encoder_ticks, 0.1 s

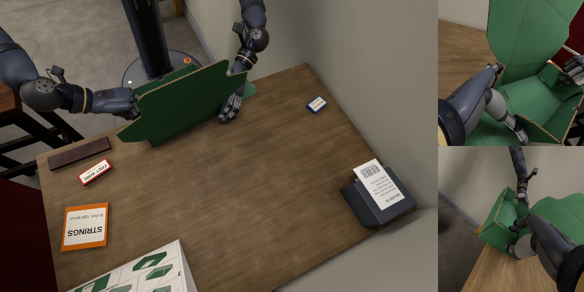R joints 56 45 -86 62 141 -49 -113, 561 -224 52, 21 24 -95, -1 97 25, 14, tips 13 35 123, 24 64 125, 8 64 124, -10 43 55, -23 42 51. L joints 31 13 -38 52 100 -39 -17, 588 0 31, -19 -82 -54, -97 22 0, 96, tips 15 36 106, 21 -130 107, 4 -131 108, -12 -131 104, -31 -125 84. Torso joints 802. Base. Camera 957 -207 631, -32 23 -92, 48 87 5
2690,2562,1066,2756,3656,1487,766,14,13,35,123,24,64,125,8,64,124,-10,43,55,-23,42,51,2399,2191,1613,2635,3182,1609,1858,96,15,36,106,21,-130,107,4,-131,108,-12,-131,104,-31,-125,84,802,0,0,2048

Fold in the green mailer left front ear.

2686,2557,1065,2749,3655,1487,763,0,20,67,107,21,47,118,6,48,116,-11,43,56,-22,42,51,2387,2193,1611,2656,3171,1636,1880,96,15,37,106,21,-130,108,4,-131,108,-12,-131,104,-31,-124,84,801,0,0,2048
